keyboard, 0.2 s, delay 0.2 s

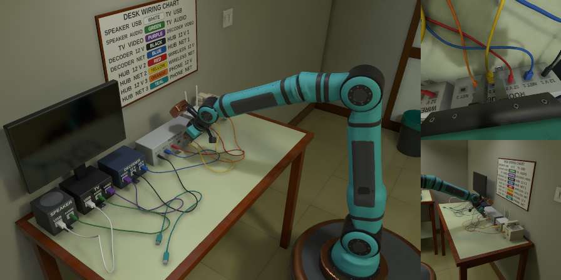R -95 857 1322, -43 85 29, -56 0 -83, 15. Base. Camera 915, 0 54 84, 100 0 0

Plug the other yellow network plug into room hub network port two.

> d1 r1 s1 x15
